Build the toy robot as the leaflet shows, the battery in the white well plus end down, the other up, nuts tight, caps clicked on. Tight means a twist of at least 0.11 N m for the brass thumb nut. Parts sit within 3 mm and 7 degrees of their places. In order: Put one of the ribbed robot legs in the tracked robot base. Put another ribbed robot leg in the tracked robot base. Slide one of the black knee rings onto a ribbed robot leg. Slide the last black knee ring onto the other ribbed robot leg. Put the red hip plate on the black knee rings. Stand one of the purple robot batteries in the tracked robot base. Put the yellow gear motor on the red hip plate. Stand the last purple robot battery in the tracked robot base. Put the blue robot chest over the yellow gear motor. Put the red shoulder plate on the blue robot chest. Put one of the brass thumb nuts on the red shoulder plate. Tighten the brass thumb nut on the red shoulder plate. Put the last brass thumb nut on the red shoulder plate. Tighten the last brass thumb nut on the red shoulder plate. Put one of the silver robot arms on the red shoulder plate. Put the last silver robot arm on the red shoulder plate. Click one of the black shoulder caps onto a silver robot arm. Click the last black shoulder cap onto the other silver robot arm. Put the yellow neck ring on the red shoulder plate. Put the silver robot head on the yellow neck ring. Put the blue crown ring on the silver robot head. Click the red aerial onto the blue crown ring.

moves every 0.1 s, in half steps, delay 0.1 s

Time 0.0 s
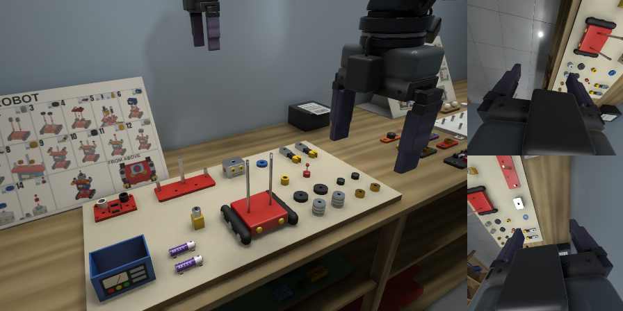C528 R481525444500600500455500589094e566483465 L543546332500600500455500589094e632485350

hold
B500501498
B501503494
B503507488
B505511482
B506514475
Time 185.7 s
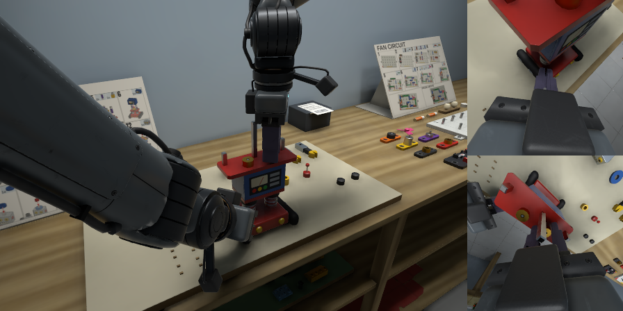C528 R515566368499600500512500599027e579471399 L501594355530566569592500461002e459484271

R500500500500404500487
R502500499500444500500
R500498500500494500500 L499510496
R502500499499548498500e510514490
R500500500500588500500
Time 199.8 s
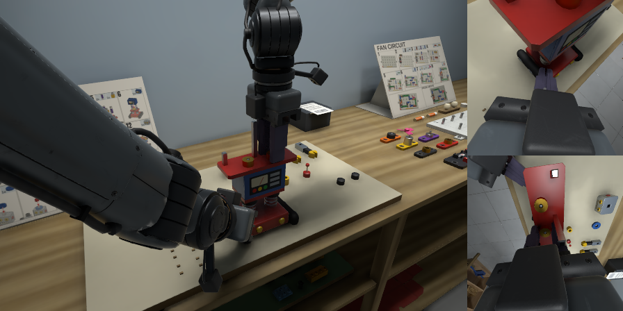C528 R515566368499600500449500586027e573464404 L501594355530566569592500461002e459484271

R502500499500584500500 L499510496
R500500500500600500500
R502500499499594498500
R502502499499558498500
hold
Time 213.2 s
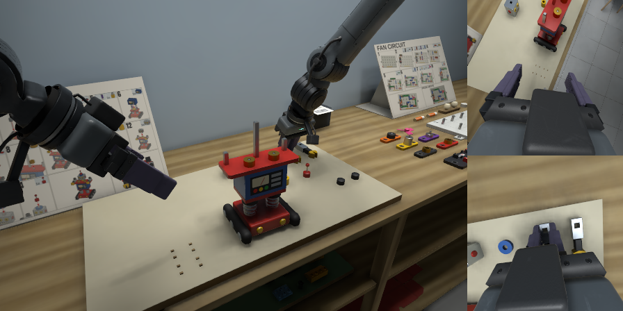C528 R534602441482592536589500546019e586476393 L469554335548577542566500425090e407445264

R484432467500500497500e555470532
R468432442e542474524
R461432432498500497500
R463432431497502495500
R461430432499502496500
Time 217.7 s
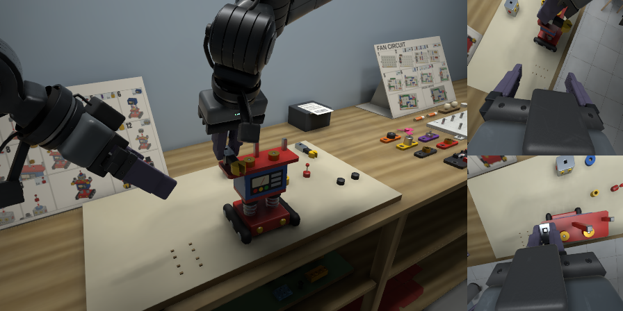C528 R494561364484591538592500540019e572480385 L469554335548577542566500425090e407445264

R500510500
R500512500
R500512500
R500510500
hold
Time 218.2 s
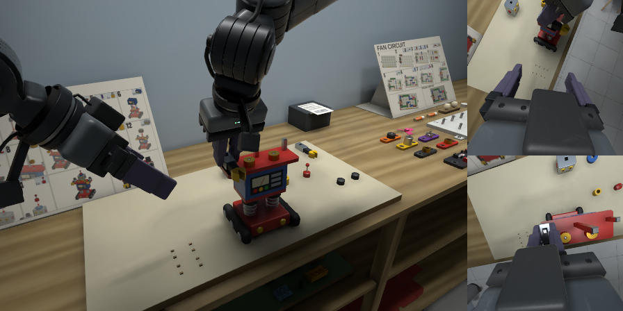C528 R494565364484591538592500540019e571479386 L469554335548577542566500425090e407445264

hold
R500502500500500500510
R500502500500500500507
hold
hold
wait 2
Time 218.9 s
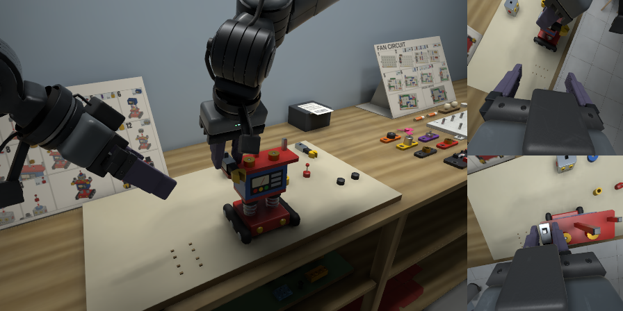C528 R494566364484591537592500540027e570479386 L469554335548577542566500425090e407445264

R500496500
R504478492
R513458484
R542458480
R574470484500498500500
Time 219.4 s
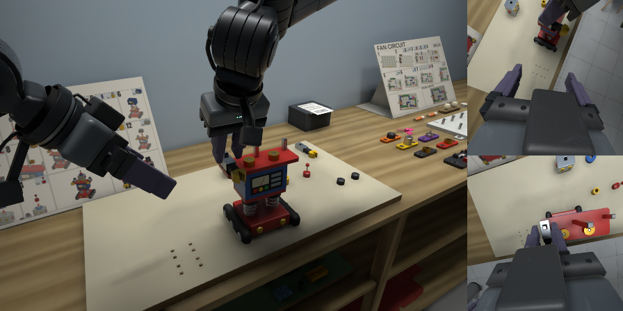C528 R495561362484591537592500540026e574481385 L469554335548577542566500425090e407445264

R593484500
R596494520502498499500e559470551
R584500548
R567502573500498500500
R558502584
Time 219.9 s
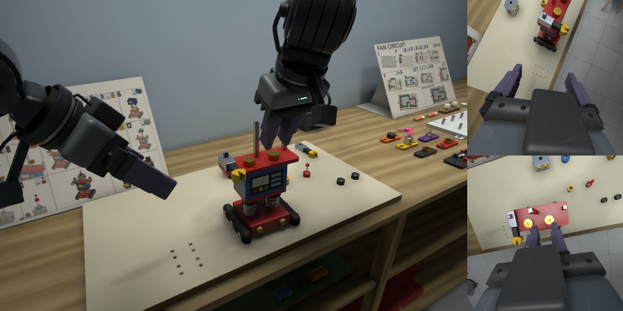C528 R518556365483591537591500541026e591475395 L469554335548577542566500425090e407445264

R553502588
R553502588499498498500e541432554
R551500589e544432545
R551500589500498500500e550438533
R548504588e560450519
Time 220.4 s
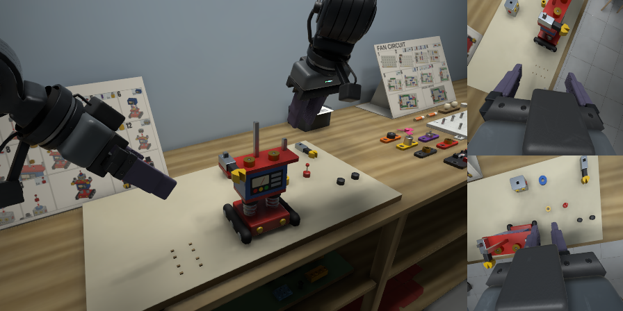C528 R533556389483591537590500543026e602456412 L469554335548577542566500425090e407445264

R545512588500498500500e564470501
R539520590e557482491
R528534588500498500500e538496488
R519548585
R512558580
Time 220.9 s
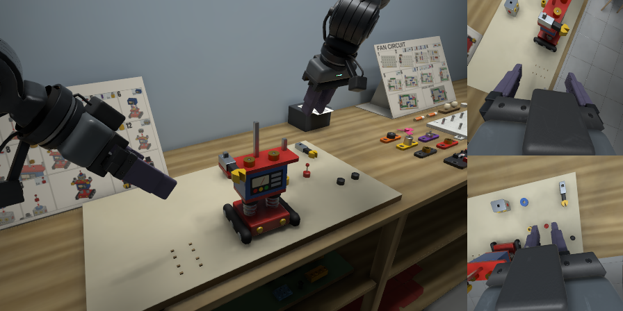C528 R545561414482591536590500544026e617448412 L469554335548577542566500425090e407445264

R504562578
R502568575500498500500e459526497
R501568570500498500509e450530496
R499568572e446538489
R500568569e443542482
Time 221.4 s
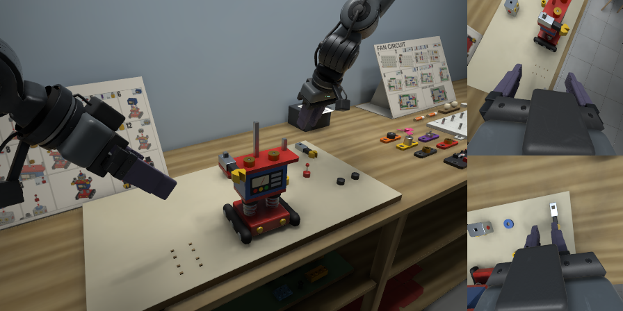C528 R547579436482591536589500545026e608455411 L469554335548577542566500425090e407445264

R500562552e445542478
R502552530
R502532513
L500500500
R501500502
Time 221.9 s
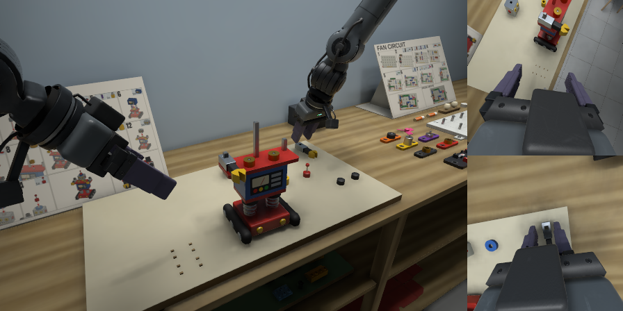C528 R547595447482592536589500545035e595465405 L469554335548577542566500425090e407445264

hold
hold
hold
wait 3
R500518500
R500534500
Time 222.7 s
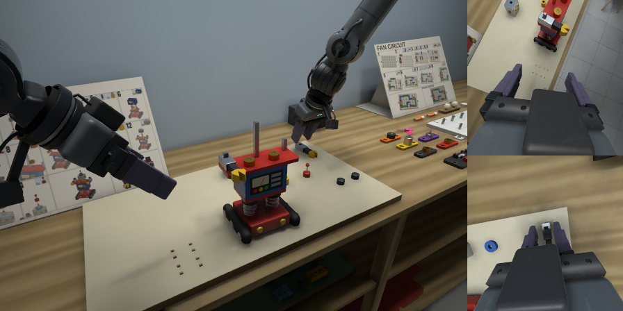C528 R547595448482591536589500545035e595465405 L469554335548577542566500425090e407445264

R498534497500498500500
R500522500
R501510502
hold
R500500500
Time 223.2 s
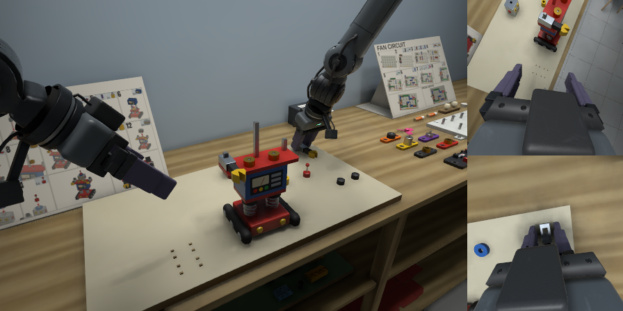C528 R547602448481591536589500546035e589471400 L469554335548577542566500425090e407445264

R500500500500500500475
hold
hold
hold
hold
hold
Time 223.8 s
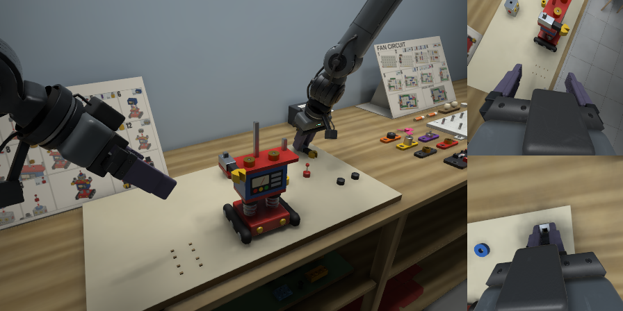C528 R547602448481591536589500546019e588471400 L469554335548577542566500425090e407445264

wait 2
R498476494
R494452482e546458541
R489444461497502502500e549454538
R478446432494502502500e547462528
R472448417494502502500e538470519
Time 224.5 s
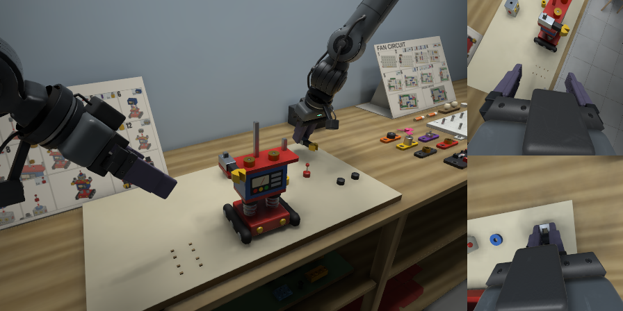C528 R545592441481592535589501545019e597464406 L469554335548577542566500425090e407445264

R472450417494502502500e531478512
R471450418494502502500e525484507
R471450415494502502500e518488504
R472450417494502502500e514492502
R471452418494502502500e510498500
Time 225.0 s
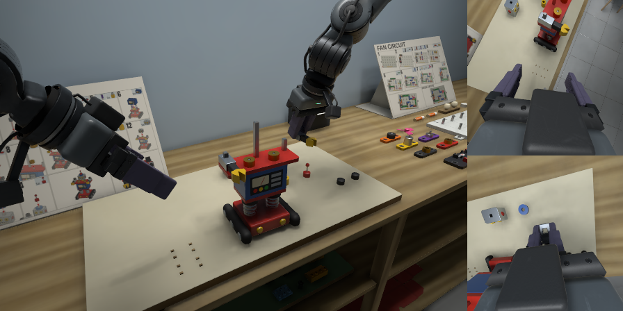C528 R537577417480593530590505543019e605458409 L469554335548577542566500425090e407445264

R472452417494502502500e506502498
R472450417494502502500e502504496
R472450417496502501500e499510491
R471450418496502501500e495518489
R472452417494502502500e492522486
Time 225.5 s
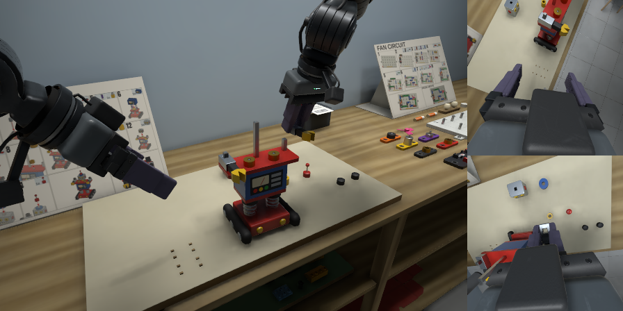C528 R529563394479594526591509541019e607458408 L469554335548577542566500425090e407445264

R473456421494502502500e489526481
R479478439496502501500e484526482
R485502459
R493508480
R498504494498500501500
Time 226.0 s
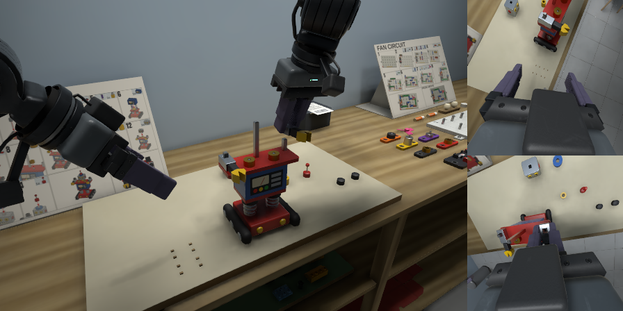C528 R523556378478595523591512539019e604465404 L469554335548577542566500425090e407445264

R500500500
hold
hold
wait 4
R500502500
R498508501
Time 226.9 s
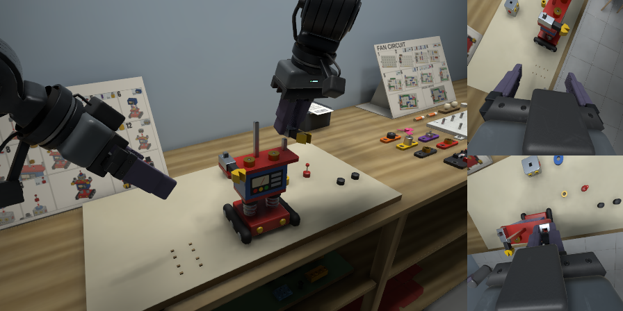C528 R523557377478595522591512539019e603465404 L469554335548577542566500425090e407445264

R498510501502502499500
R500508500
R500506497500500500500
R499504496
R498502494504500499500
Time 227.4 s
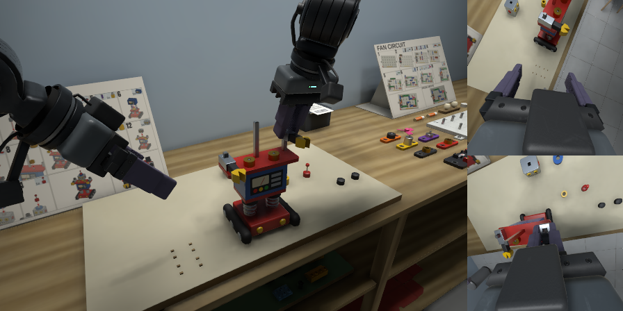C528 R523559377478595523591512539019e602466404 L469554335548577542566500425090e407445264

R499504496512500496500
R499508498517500493500
R500508500520500490500
R500508500517500493500
R500510500
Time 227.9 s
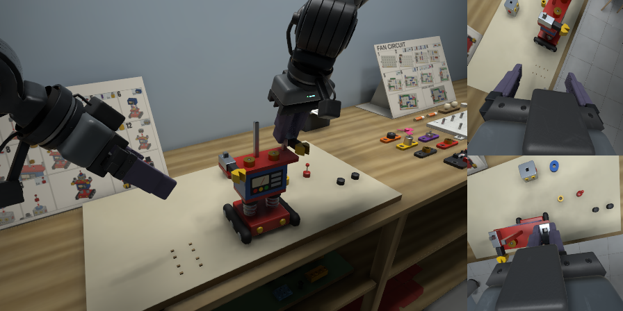C528 R523560377484592536592501540019e597469401 L469554335548577542566500425090e407445264

R500512500
R500512500
R498510501
R500510500
R501510502
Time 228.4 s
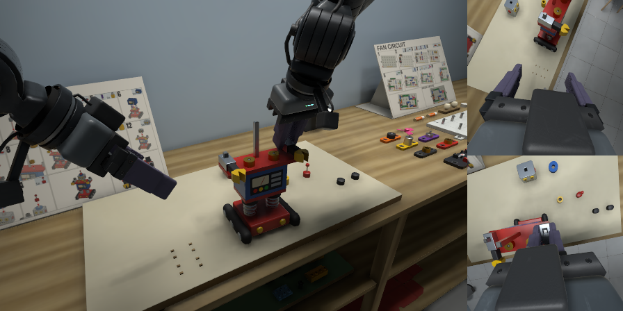C528 R522564377484591537592500539019e594469401 L469554335548577542566500425090e407445264

R500510500
R500506500
hold
hold
R500500500501500502510
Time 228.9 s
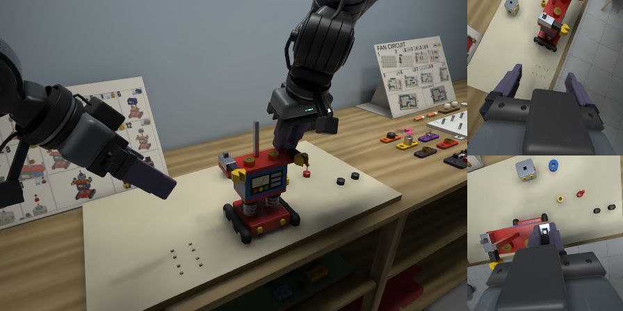C528 R523565377484591537592500540019e593469401 L469554335548577542566500425090e407445264

R500500500501500502507
R500502500500500500500
hold
R502488496e503498500
R507464485e519502496
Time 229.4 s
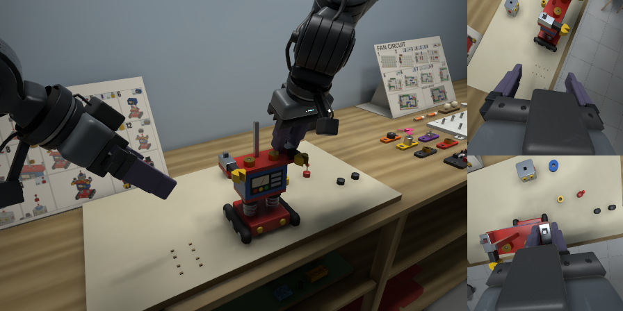C528 R523565377484591538592500540026e592469402 L469554335548577542566500425090e407445264

R529460482496498498500e544500496
R566482485488496494500e561486506
R584510504484494492500
R579538525480492490500
R568558540480492490500
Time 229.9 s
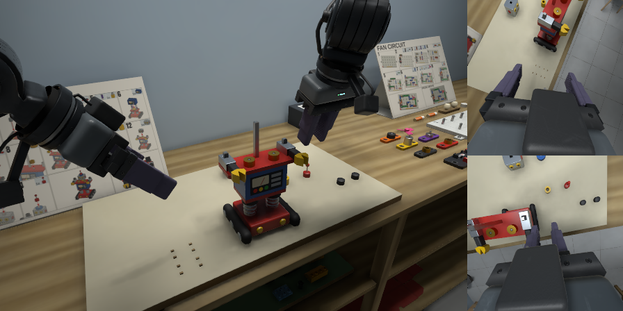C528 R537562375487595528590500543026e604465404 L469554335548577542566500425090e407445264

R560568550484492492500e522472517
R555568557489492495500
R552566559496494501500e528494495
R552568559501494502509e537508479
R552568559505492504500e535516473
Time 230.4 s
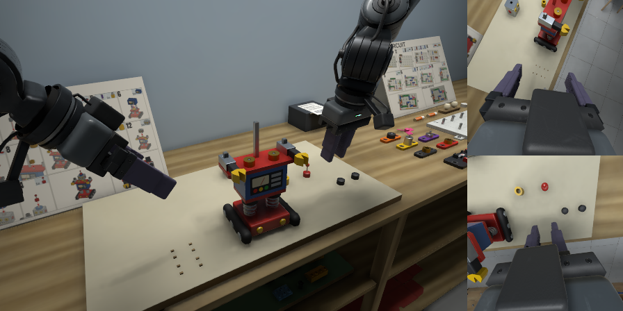C528 R553580389490598517587500549026e612459406 L469554335548577542566500425090e407445264

R541564554510494507500e528524467
R530558535512496506500e511530467
R514544517511498505500
R502520506
R501504502
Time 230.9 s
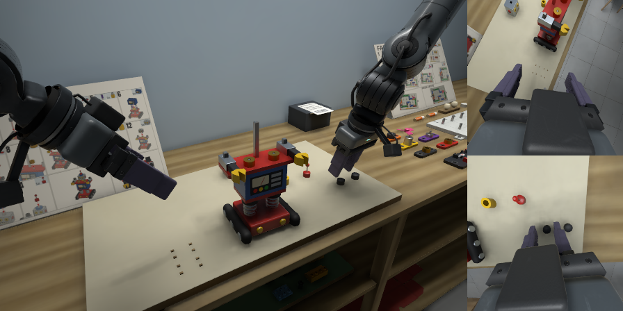C528 R562595400485596525585500553035e616466398 L469554335548577542566500425090e407445264

hold
hold
hold
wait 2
R500516500
R500532500
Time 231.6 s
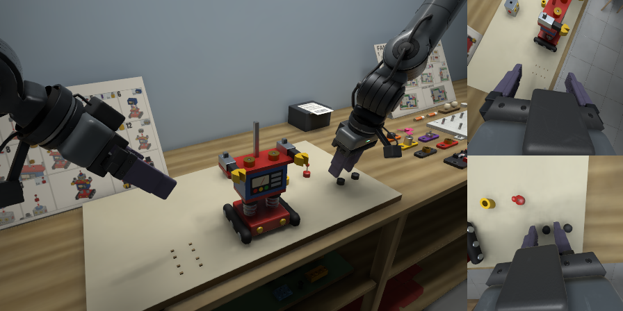C528 R562596400485596525585500553035e616466398 L469554335548577542566500425090e407445264

R497530500
R498520501
R500510500
hold
hold
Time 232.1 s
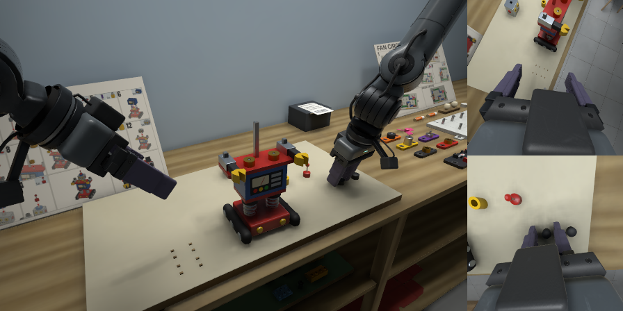C528 R562602400485596525585500553035e613470395 L469554335548577542566500425090e407445264

R501500502498500501474
hold
hold
hold
hold
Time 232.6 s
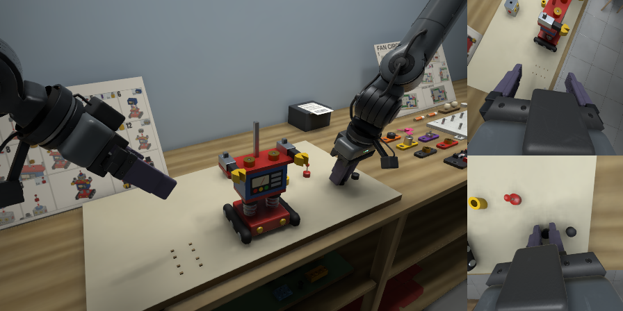C528 R562602400484596525585501553019e613470395 L469554335548577542566500425090e407445264

hold
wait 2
R495476496
R489450491500498500500e520472520
R475434479e515470524
R456430463500496500500
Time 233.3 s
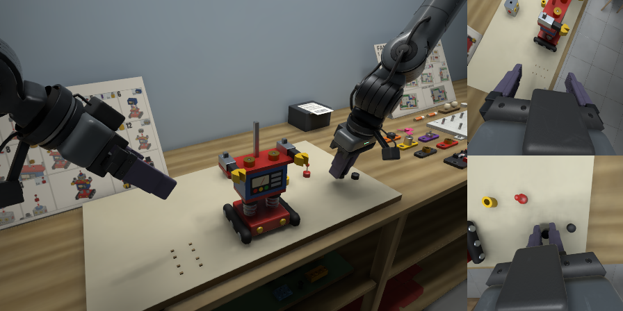C528 R560594398484596525584500554018e615467397 L469554335548577542566500425090e407445264

R445430453
R443430455500496500500
R445430453500496500500e490496510
R445430453500496500500e484500509
R443430455500496500500e486508500
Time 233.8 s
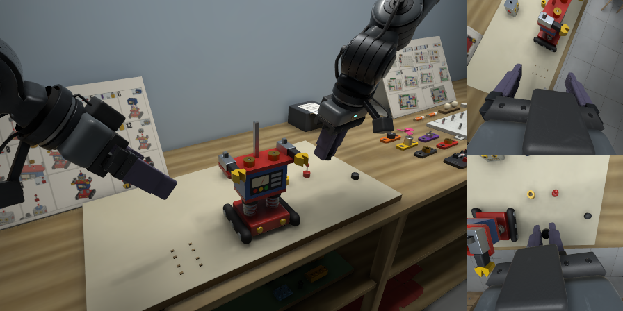C528 R545574386483596524583501557018e617463401 L469555335548577542566500425090e407445264

R445432453500496500500e484516492
R445432453500496500500e483524483
R444432452499496498500e482538468
R444432452499496498500e483556446
R442432453500494500500e481574415
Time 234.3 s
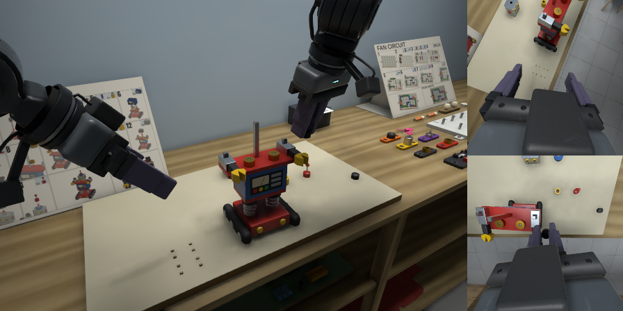C528 R529555373482596523580501560018e612468398 L469554335548577542566500425090e407445264

R434440456502494499500e470586382
R427454463502496499500e449582367
R418486475502496499500e425550426
R410516491502496499500e409514503
R407536505500496500500e406486550
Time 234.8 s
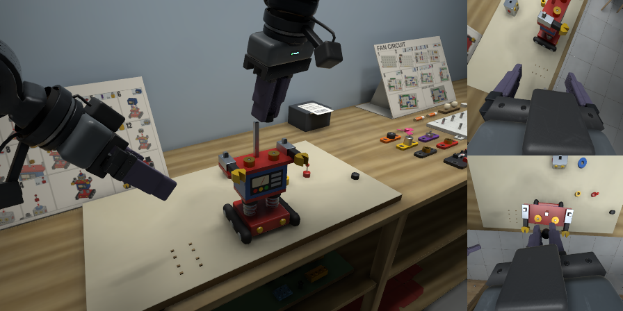C528 R509544364481596522577500564018e600487372 L469555335548577541566500425090e407445264

R417548508498494501500
R444552508
R469548505
R488530501
hold
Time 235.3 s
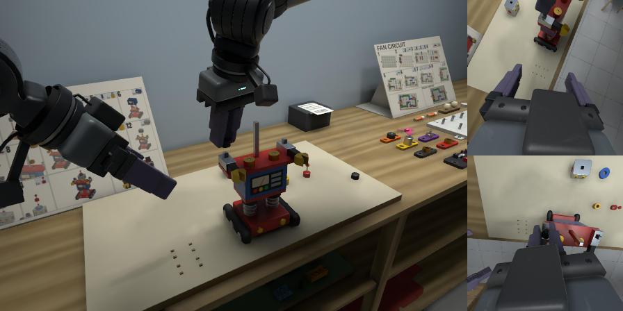C528 R492557366481596522575500566018e580482384 L469554335548577542566500425090e407445264

hold
R500500500
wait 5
R500504500
R500508500
R500510500
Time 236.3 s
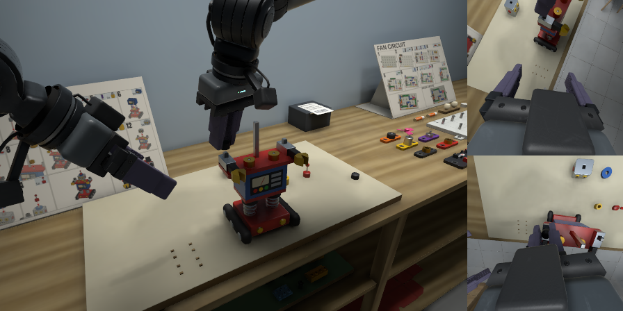C528 R492557366480596521575501566018e580481385 L469554335548577542566500425090e407445264

R502510499500498500500
R502510499
R500512500
hold
hold
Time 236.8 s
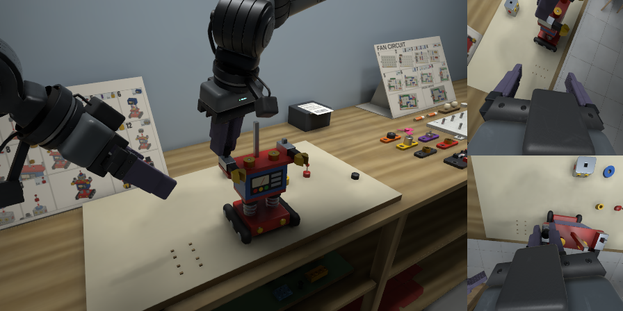C528 R492560366480596521575501566018e579481386 L469554335548577542566500425090e407445264

R500500500
hold
hold
R500502500
R500506500
R500506500
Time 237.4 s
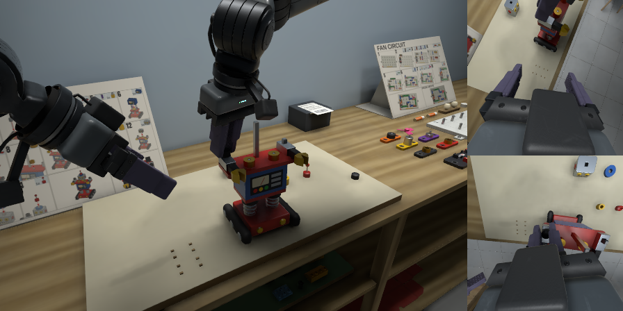C528 R492561365480596521575501566018e579481386 L469554335548577542566500425090e407445264

R500508500
R498510501
R498512501
R498512501
hold
R500508503
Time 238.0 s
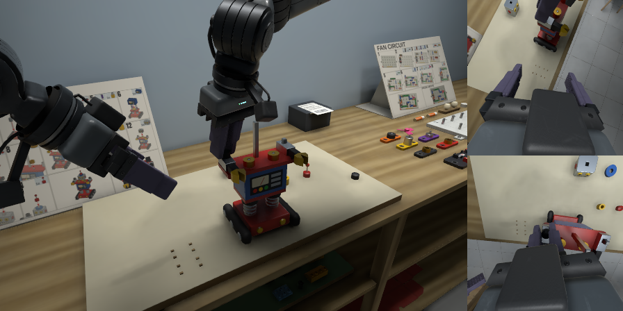C528 R492561365480596521575501567018e578480386 L469555335548577542566500425090e407445264

R501504502
R500502500
R500498500
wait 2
R498498501500500500510
R500498500500500500509
Re494498502
hold
